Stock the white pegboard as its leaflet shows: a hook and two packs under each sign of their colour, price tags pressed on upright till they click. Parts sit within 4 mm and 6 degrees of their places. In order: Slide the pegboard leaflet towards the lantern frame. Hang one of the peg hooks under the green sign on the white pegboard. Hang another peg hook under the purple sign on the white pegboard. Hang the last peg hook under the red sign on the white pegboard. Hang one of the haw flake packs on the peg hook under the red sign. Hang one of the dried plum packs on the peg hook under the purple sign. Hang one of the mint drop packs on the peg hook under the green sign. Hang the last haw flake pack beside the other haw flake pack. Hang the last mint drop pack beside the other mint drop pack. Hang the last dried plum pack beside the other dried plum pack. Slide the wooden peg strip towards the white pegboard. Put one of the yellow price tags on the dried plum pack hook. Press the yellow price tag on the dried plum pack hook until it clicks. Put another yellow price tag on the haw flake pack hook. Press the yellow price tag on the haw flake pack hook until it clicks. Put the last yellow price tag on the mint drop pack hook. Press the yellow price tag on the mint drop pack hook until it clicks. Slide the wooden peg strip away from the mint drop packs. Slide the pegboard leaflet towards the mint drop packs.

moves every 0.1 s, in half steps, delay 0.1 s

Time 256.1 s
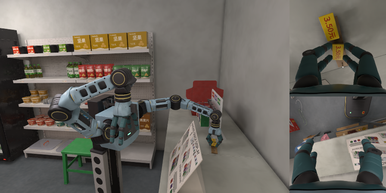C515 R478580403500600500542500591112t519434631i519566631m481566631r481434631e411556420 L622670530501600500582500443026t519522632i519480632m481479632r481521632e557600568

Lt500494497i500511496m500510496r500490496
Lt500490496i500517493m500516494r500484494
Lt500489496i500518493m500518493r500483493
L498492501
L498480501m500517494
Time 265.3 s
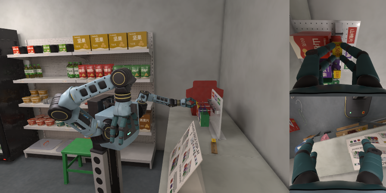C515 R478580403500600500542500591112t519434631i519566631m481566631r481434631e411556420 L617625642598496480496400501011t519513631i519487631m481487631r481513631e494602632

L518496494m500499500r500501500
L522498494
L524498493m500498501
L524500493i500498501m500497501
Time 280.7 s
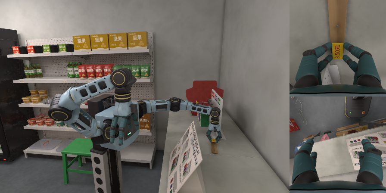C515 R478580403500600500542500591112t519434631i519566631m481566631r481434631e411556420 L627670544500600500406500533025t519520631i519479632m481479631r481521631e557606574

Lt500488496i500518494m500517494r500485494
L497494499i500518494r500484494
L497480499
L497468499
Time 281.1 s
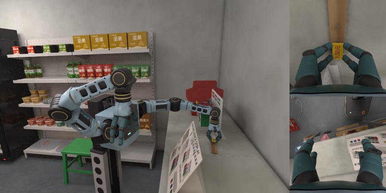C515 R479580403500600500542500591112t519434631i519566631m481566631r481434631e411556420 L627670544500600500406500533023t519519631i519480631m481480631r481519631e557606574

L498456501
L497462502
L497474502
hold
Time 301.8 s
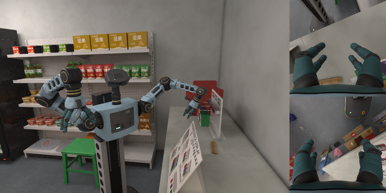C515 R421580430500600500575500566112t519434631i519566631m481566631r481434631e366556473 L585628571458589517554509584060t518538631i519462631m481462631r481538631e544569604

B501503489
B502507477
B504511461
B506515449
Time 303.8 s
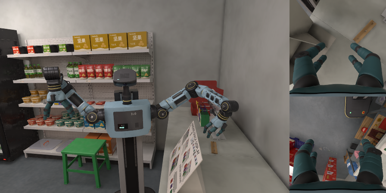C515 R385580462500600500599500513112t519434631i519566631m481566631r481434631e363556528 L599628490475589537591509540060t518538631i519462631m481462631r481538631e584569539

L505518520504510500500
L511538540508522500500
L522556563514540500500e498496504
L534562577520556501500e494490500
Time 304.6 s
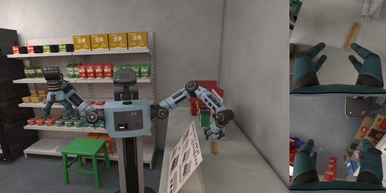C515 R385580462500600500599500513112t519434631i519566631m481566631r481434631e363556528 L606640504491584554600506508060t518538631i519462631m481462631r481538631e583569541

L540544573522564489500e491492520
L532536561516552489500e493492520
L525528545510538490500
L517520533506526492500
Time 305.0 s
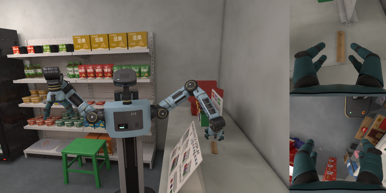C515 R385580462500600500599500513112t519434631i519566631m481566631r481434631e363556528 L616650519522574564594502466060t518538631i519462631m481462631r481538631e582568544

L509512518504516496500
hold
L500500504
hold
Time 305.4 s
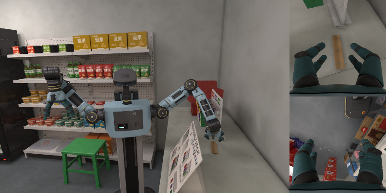C515 R385580462500600500599500513112t519434631i519566631m481566631r481434631e363556528 L619653523532571563589500455060t518538631i519462631m481462631r481538631e581566545

hold
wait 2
L508522512
L517546523500498498500
L521566533
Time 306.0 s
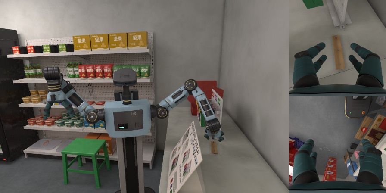C515 R385580462500600500599500513112t519434631i519566631m481566631r481434631e363556528 L619653523532571563589500454060t518538631i519462631m481462631r481538631e582567545

L521570535
L515568534
L509562532
L505548526
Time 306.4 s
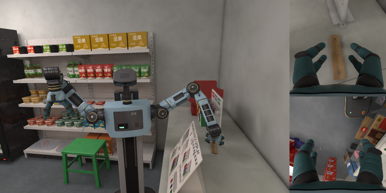C515 R385580462500600500599500513112t519434631i519566631m481566631r481434631e363556528 L623665528532570564590500456060t518538631i519462631m481462631r481538631e585572543

L501532518
L500516510
hold
hold
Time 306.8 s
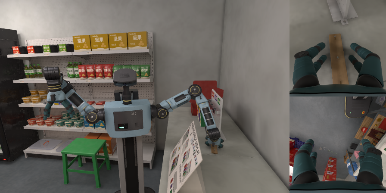C515 R385580462500600500599500513112t519434631i519566631m481566631r481434631e363556528 L623672532532570564589500455060t518538631i519462631m481462631r481538631e587575543

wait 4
L500500500
hold
hold
hold
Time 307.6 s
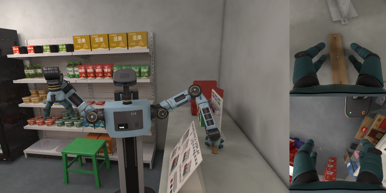C515 R385580462500600500599500513112t519434631i519566631m481566631r481434631e363556528 L623672532532571563589500455060t518538631i519462631m481462631r481538631e587575543

Lt500494500i500506500m500506500r500494500
Lt500488500i500512500m500512500r500488500
Lt500488500i500512500m500512500r500488500
Lt500489500i500512500m500512500r500488500
Lt500496500i500507499m500506499r500494499
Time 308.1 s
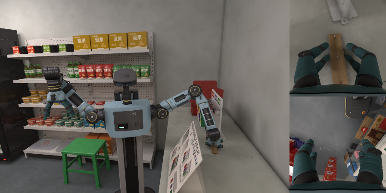C515 R385580462500600500599500513112t519434631i519566631m481566631r481434631e363556528 L623672532532571563589500455042t518529631i519471631m481471631r481529631e587575543

Lt500492498i500513496m500514496r500486496
Lt500489496i500519493m500521493r500478493
Lt500488496i500518493m500523492r500477492
Lt500493497
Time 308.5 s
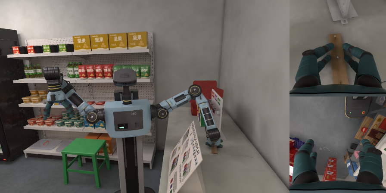C515 R385580462500600500599500513112t519434631i519566631m481566631r481434631e363556528 L623672532532570563589500455013t518516628i519488627m481475631r481525631e587575543

Lt500507504i500487505m500503501r500498501
Lt500510504
Li500485506m500496503
L500506502r500504502
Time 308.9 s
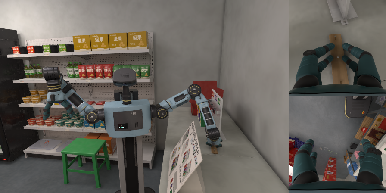C515 R384580462500600500599500513112t519434631i519566631m481566631r481434631e363556528 L623671531532571563589499455022t518520631i519482630m481481630r481519630e587575543

Lm500495502r500505502
L502506502r500506502
L508506502m500494502
L516506501m500493502r500506501
L524506499r500507501
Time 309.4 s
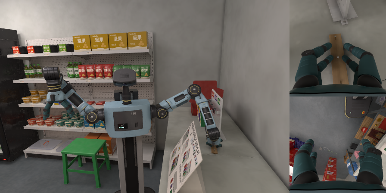C515 R384580462500600500599500513112t519434631i519566631m481566631r481434631e363556528 L623671531532571563589499455028t518522631i519478631m481480631r481519631e587575543

L534506499m500495501r500506501
L546506497r500500499
L558508496m500501500r500497499
L568508492m500504500
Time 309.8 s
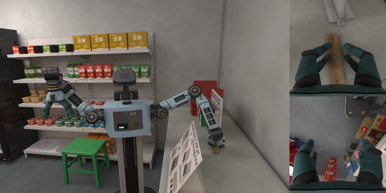C515 R384580462500600500599500513112t519434631i519566631m481566631r481434631e363556528 L628671530531571563590500455028t518522631i519478631m481472632r481525632e588577542

L574506490m500506500
L576506490m500508499
L578506491m500509499
L578506493m500510499
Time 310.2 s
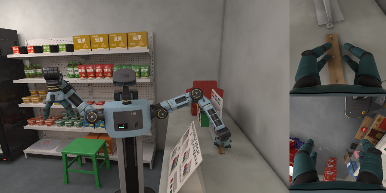C515 R384580462500600500599500513112t519434631i519566631m481566631r481434631e363556528 L639671528531571564590501456028t518522631i519478631m481471632r481523631e590582541

L578506493m500510499
L578506499
L578506505m500507499
L578506511
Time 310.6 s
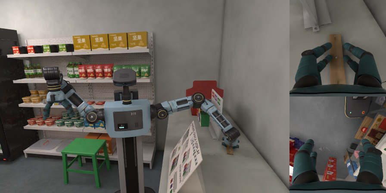C515 R385580462500600500599500513112t519434631i519566631m481566631r481434631e363556528 L650671527531571564590501456028t518522631i519478631m481478631r481522631e593591540

L576504512
L575502518498502496500
L571502530m500502499
L560502548m500501499r500498500
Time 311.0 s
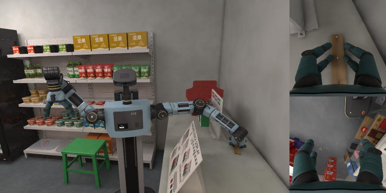C515 R385580462500600500599500513112t519434631i519566631m481566631r481434631e363556528 L663671527531571563590501455028t518522631i519478631m481481631r481523631e595604540

L550504558502500498500m500499500
L546504562
L546504562m500498501
L544504559m500498501
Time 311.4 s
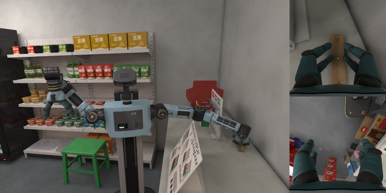C515 R385580462500600500599500513112t519434631i519566631m481566631r481434631e363556528 L674671536531571563590500456028t518522631i519478631m481481630r481522631e594616542

L540504553m500497501
L531506541m500497501
L521504529m500497501
L511504516m500496501
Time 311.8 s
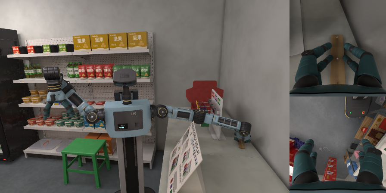C515 R385580462500600500599500513112t519434631i519566631m481566631r481434631e363556528 L681671544531571563590500456028t518522631i519478631m481480631r481521631e594620537

hold
Lr500501501
Lm500497501
Lm500497501
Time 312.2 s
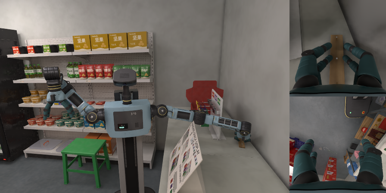C515 R385580462500600500599500513112t519434631i519566631m481566631r481434631e363556528 L682671546532571563589500455028t518522631i519478631m481479631r481521631e593620535

hold
Lr500500499
Lm500496501
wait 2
Lt500512500i500487500m500482501r500512500
Lt500515500i500485500m500477500r500515500
Lm500475500
L500502502m500488499
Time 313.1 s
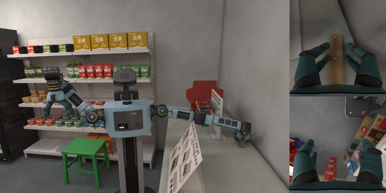C515 R385580462500600500599500513112t519434631i519566631m481566631r481434631e363556528 L683671546532571563589500455045t518531631i519470631m481468632r481529631e593620535

Lm500501500
Lm500506500
Li500499500m500506500
Lm500504500
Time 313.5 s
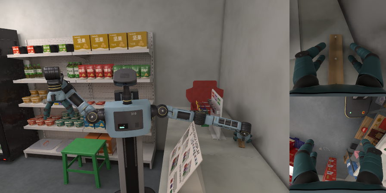C515 R385580462500600500599500513112t519434631i519566631m481566631r481434631e363556528 L683672546532571563589500455057t518537631i519464631m481458631r481536631e593621535

hold
hold
L496484498
L492468492
L489448484
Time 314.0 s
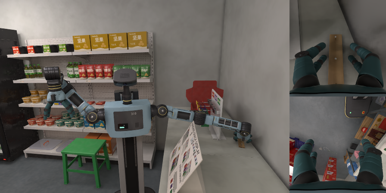C515 R385580462500600500599500513112t519434631i519566631m481566631r481434631e363556528 L683672546532571563589500455058t518537631i519463631m481462631r481537631e593620535

L487438480
L485432477
L485436477
L489454484
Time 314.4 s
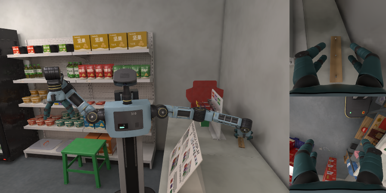C515 R385580462500600500599500513112t519434631i519566631m481566631r481434631e363556528 L681663543532570563589499455058t518537631i519463631m481463631r481537631e594614540

hold
hold
hold
hold
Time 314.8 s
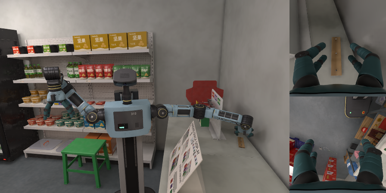C515 R385580462500600500599500513112t519434631i519566631m481566631r481434631e363556528 L680657541532570563589500455058t518537631i519463631m481463631r481537631e595610541

hold
Re500502500 L486482494498502502500t500494500i500506500m500506500r500494500e500440506
L470470493496500504500t500488500i500512500m500512500r500488500e496402510
L452458488494500508500t500488500i500512500m500512500r500488500
L429444478488498514500t500499500i500502500m500502500r500498500
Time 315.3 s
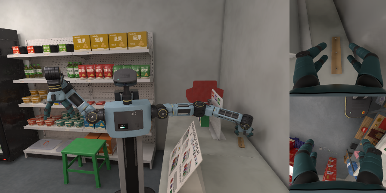C515 R385580462500600500599500513112t519434631i519566631m481566631r481434631e363556528 L679655539533571563589500454048t518532631i519468631m481467631r481532631e595603542

L411432461483498519500t500490498i500516496m500516496r500484496
L396426439479498523500t500497500i500504500m500504500r500496500
L390428420477498527500t500488497i500518495m500518495r500482495
L389434404477500527500t500500501i500501501m500501501r500500501
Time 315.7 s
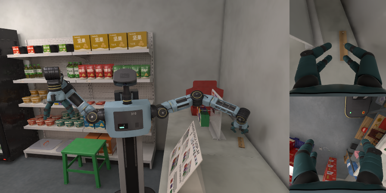C515 R385580462500600500599500513112t519434631i519566631m481566631r481434631e363556528 L666645533526578557589504454026t518522630i519480630m481479630r481520629e591586546

L389440396477500529500t500502501i500496501m500496501r500504501
L389448390475500529500r500508503
L391454392475500529500m500495501e491476482
L397462399477500525500e491474474
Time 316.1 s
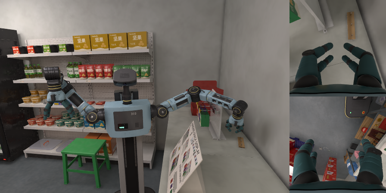C515 R385580462500600500599500513112t519434631i519566631m481566631r481434631e363556528 L647636516514588546587511453026t518522631i519480630m481479630r481520630e589580548

L407468407481500523500e487468468
L421476421483500519500e489472470
L436482436485500518500e491480478
L453488456488500512500
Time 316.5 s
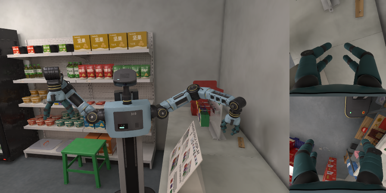C515 R385580462500600500599500513112t519434631i519566631m481566631r481434631e363556528 L632631501503593537586516451029t518523631i519478631m481478631r481522631e587575543

L469492471
L482496487
L492498496498498502500
L496498500
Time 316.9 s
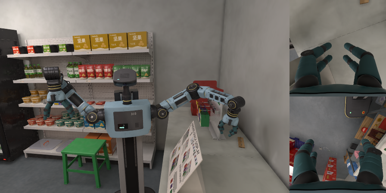C515 R385580462500600500599500513112t519434631i519566631m481566631r481434631e363556528 L624629493498595532584519450029t518523631i519477631m481478631r481522631e586573541

L498498500498500502500
hold
hold
L498498502500500500500
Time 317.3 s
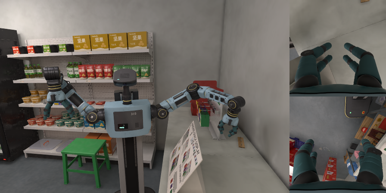C515 R385580462500600500599500513112t519434631i519566631m481566631r481434631e363556528 L624629493497595531584519450029t518523631i519477631m481478631r481522631e586573541

R498496502 L498494502
R498484502e500484500 L498484502e500484500
R498466502e500466500 L498466502e500468500
R498448502e502450500 L500448502e500450500
R498436504e504442498 L498434504e498444498
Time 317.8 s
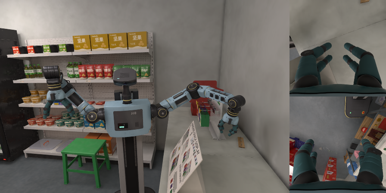C515 R385577462500600500599500513112t519434631i519566631m481566631r481434631e363554528 L624626493497595531584520450029t518523631i519477631m481478631r481522631e586571541

R498436504e504442498 L498434504e498442498
R498442502e502444498 L498440502e498444498
R498446502e502446498 L498444502e500446498
R498450502e500448500 L498448502e500448498
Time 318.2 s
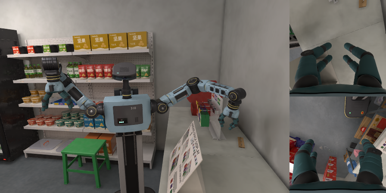C515 R385567462500600500599500513112t519434631i519566631m481566631r481434631e364544528 L624616493497595531584520450029t518523631i519477631m481478631r481522631e586561541

R498450502e500448500 L498448502e500450500
R498450504e498448500 L498448502e502450500
R498450504e498448500 L500450502e502450500
R498460502e494452502 L500460502e502452500
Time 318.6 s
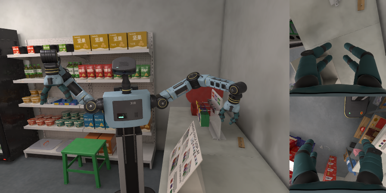C515 R385558462500600500599500513112t519434631i519566631m481566631r481434631e364535528 L624607493497595531584520450029t518523631i519477631m481478631r481522631e586553541

R498476502 L498476502
hold
hold
hold
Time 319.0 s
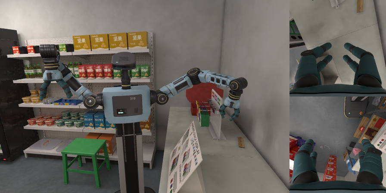C515 R385553462500600500599500513112t519434631i519566631m481566631r481434631e363529528 L624602493497595531584520450029t518523631i519477631m481478631r481522631e586547541

hold
hold
B504495506
B511486518
B519474532
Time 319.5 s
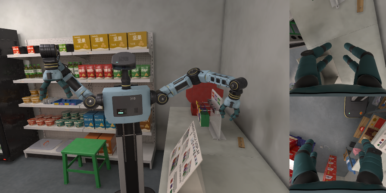C515 R385553462500600500599500514112t519434631i519566631m481566631r481434631e363530527 L624602494496595531585520450029t518523631i519477631m481478631r481522631e585547541

B527465545
B534457555
B539452562
B541450565
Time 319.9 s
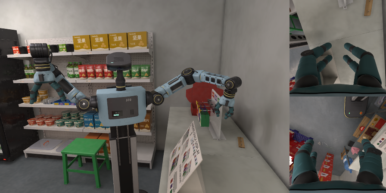C515 R384553441500600500597500525112t519434631i519566631m481566631r481434631e354530503 L617602501493595530590519461029t518523631i519477631m481478631r481522631e574546544

L504502501 B540450565
B538453562
B534458555
B527466545
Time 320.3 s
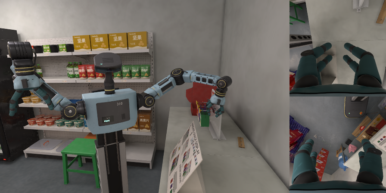C515 R388553407500600500590500543112t519434631i519566631m481566631r481434631e348529464 L606602509487595529596520478029t518523631i519477631m481478631r481522631e556547544

B519475532
B511486518
hold
hold
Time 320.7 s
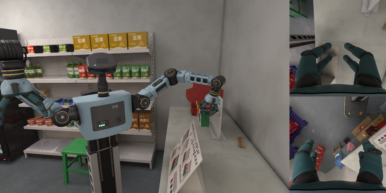C515 R392553389500600501586500551112t519434631i519566631m481566631r481434631e347530442 L599602513485595528597519488029t518523631i519477631m481478631r481522631e546547543

hold
hold
hold
hold
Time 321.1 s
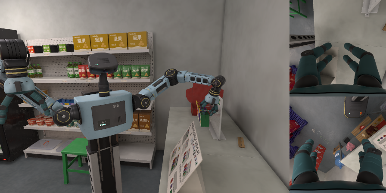C515 R394553391500600500586500552112t519434631i519566631m481566631r481434631e347530442 L600602515484595527597520488029t518523631i519477631m481478631r481522631e546547543

hold
hold
hold
hold
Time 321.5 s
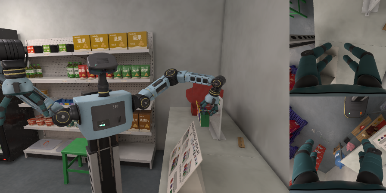C515 R393553390500600500586500551112t519434631i519566631m481566631r481434631e347529442 L600602513484595527597520488029t518523631i519477631m481478631r481522631e546547543

hold
hold
L483496481497500501500
L469492459492500503500
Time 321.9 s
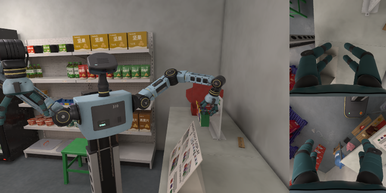C515 R393553390500600500586500551112t519434631i519566631m481566631r481434631e347529442 L600602514484595527597520488029t518523631i519477631m481478631r481522631e546547543

L449488430487500505500
L437486408483500508500
L424488389481502508500
L420490380478502509500
